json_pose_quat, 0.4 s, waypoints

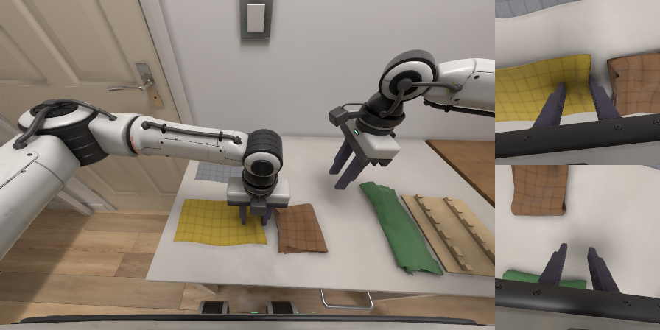R 424 -245 902, 0 0 -100, 100 -3 0, 40. L 344 -18 813, 0 3 -100, -3 -100 -3, 46. Base. Head 0 48. Camera 148 0 1260, 67 0 -74, 0 -100 0
{"right": {"position": [0.424, -0.245, 0.902], "rotation": [0.002, -0.718, -0.696, -0.001], "gripper": 0.040}, "left": {"position": [0.344, -0.018, 0.813], "rotation": [0.015, -1.000, 0.017, 0.000], "gripper": 0.046}, "base": [0.000, 0.000, 0.000], "head": [0.002, 0.839]}

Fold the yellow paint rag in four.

{"right": {"rotation": [0.001, -0.719, -0.695, 0.001]}, "left": {"position": [0.345, -0.007, 0.810], "rotation": [0.016, -1.000, 0.018, -0.002], "gripper": 0.029}}
